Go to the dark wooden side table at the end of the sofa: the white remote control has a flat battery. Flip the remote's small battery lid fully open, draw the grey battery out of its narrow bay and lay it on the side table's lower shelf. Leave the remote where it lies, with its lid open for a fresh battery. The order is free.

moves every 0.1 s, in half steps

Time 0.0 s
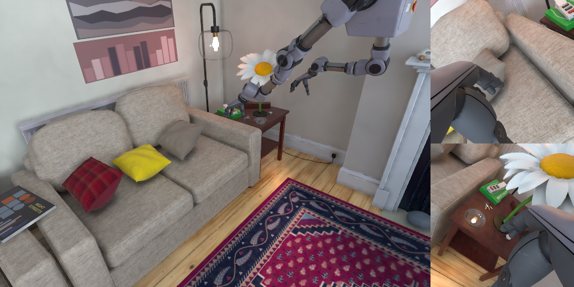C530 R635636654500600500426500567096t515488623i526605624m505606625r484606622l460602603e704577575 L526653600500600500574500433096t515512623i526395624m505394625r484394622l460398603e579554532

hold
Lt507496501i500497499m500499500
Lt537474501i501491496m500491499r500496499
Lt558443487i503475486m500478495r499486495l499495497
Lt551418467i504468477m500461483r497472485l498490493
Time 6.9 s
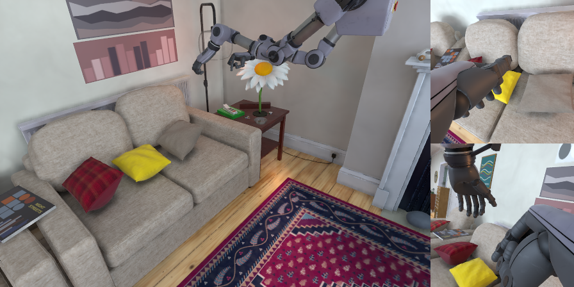C530 R517584615450574454415448509000t521544580i520547624m505544575r489540566l473538560e626569589 L482580592510596526598486512000t565405579i524419605m505416612r486422606l467432591e568551540

R500500500 B535487546
B538485550
B542485554
B545484558
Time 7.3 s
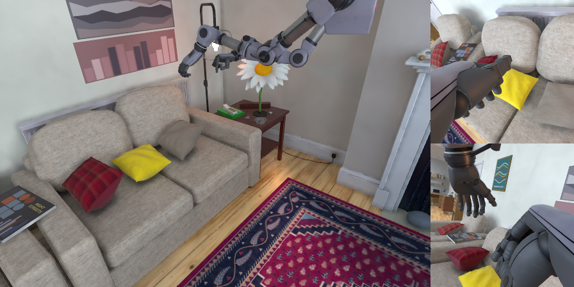C530 R495584609458574447414448496000t521544580i520547624m505544575r489540566l473538560e606570599 L464580581506596527595486527000t565405579i524419605m505416612r486422606l467432591e557550542

B547483561
B549483564
B553482569
B554481571
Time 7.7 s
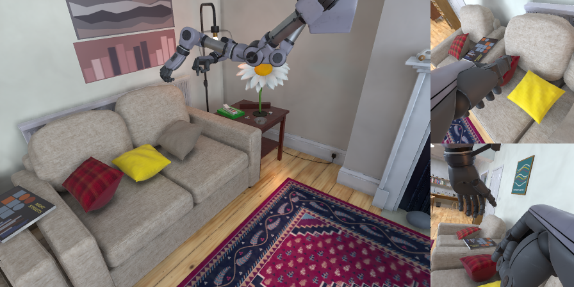C530 R468584597469574440417448480000t521544580i520547624m505544575r489540566l473538560e579570608 L442580563501596528589486544000t565405579i524419605m505416612r486422606l467432591e541551542

B557480574
B558480575
B560480578
B562480580
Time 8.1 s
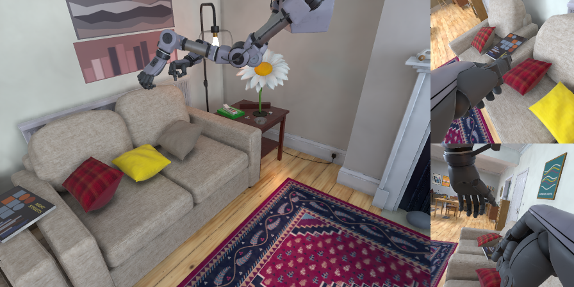C530 R440584575483574435423448462000t521544580i520547624m505544575r489540566l473538560e545569611 L422580537494596528576486563000t565405579i524419605m505416612r486422606l467432591e523550539

B564479584
B564478583
B566478586
B568478588
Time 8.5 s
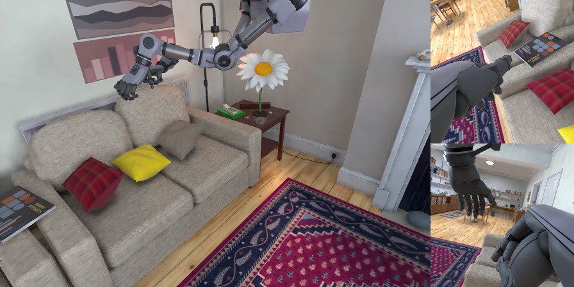C530 R415585544500574433435449444000t521544580i520547624m505544575r489540566l473538560e508570606 L408581503488596525558486580000t565405579i524419605m505416612r486422606l467432591e505551530

B567478587
L502502500 B568477588
B569477589
B567478586
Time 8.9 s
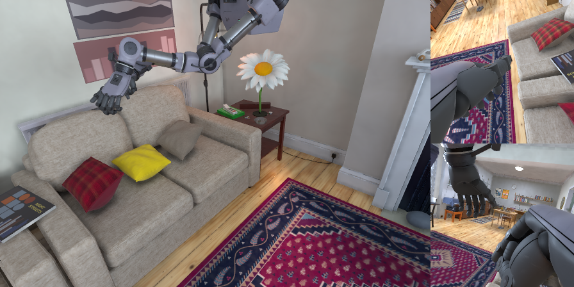C530 R398584507517574435452448429000t521544580i520547624m505544575r489540566l473538560e472569591 L401580465481596521535486593000t565405579i524419605m505416612r486422606l467432591e488550517

B569478589
B567478587
B566478585
B565478584
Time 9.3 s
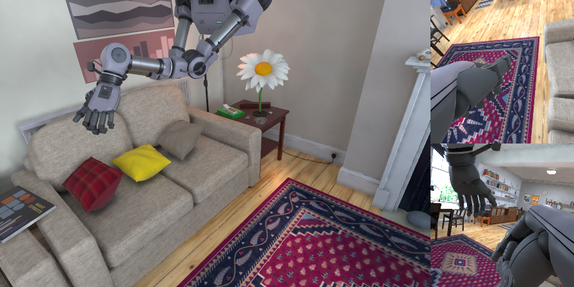C530 R391584467534574442472448419000t521544580i520547624m505544575r489540566l473538560e441569567 L406580427477596516510486599000t565405579i524419605m505416612r486422606l467432591e476550500

B565478584
B563479581
B563479582
B562480580
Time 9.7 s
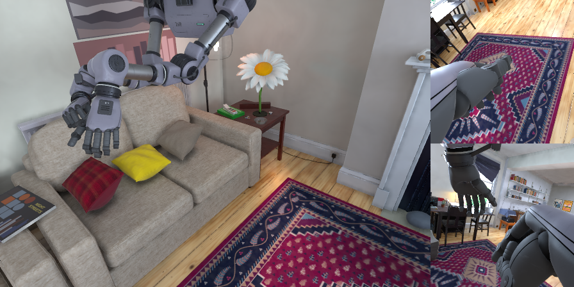C530 R395584428547574452493449415000t521544580i520547624m505544575r489540566l473538560e419570538 L419580394474596510485486598000t565405579i524419605m505416612r486422606l467432591e469550481

B560480578
B556481573
B555481572
B553481568
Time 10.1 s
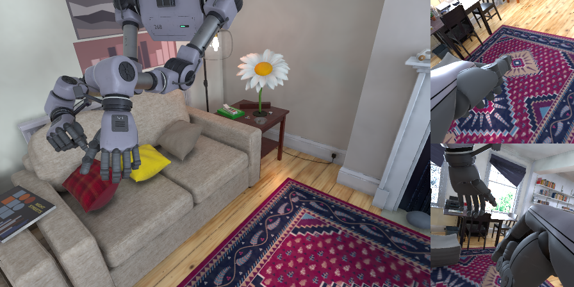C530 R407584395557574463512448415000t521544580i520547624m505544575r489540566l473538560e405570507 L438580366472596503464486592000t565405579i524419605m505416612r486422606l467432591e467550463

B550482565
B547483562
B545484559
B542485554
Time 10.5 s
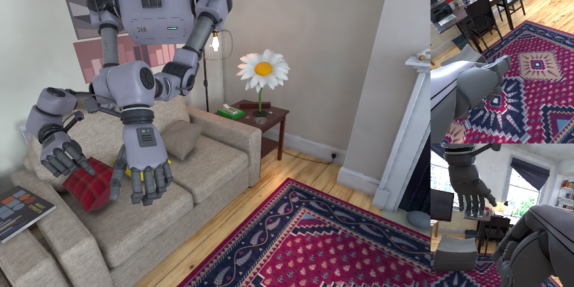C530 R422584370563574475528448419000t521544580i520547624m505544575r489540566l473538560e399570480 L457580347472596498447486584000t565405579i524419605m505416612r486422606l467432591e468550448

B539486551
B535487547
B532488542
B529489537
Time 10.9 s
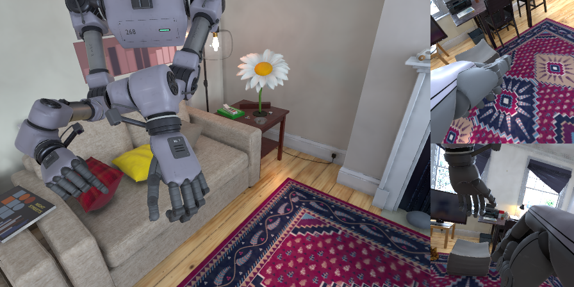C530 R436584353566574484539448424000t521544580i520547624m505544575r489540566l473538560e398570458 L475580336473596494436486575000t565405579i524419605m505416612r486422606l467432591e471550437

B525490532
B521492529
B518493524
B514494519
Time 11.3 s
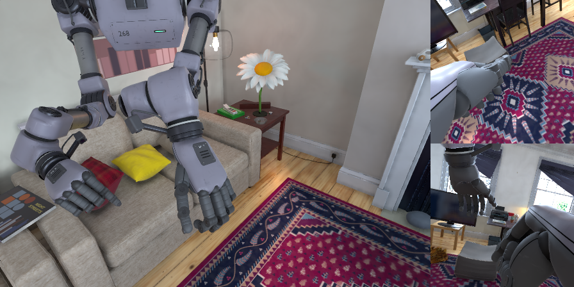C530 R446584344567574490546448427000t521544580i520547624m505544575r489540566l473538560e399570445 L486580330473596492430486570000t565405579i524419605m505416612r486422606l467432591e474550430

B511495515
B507497510
B504499505
B501500503
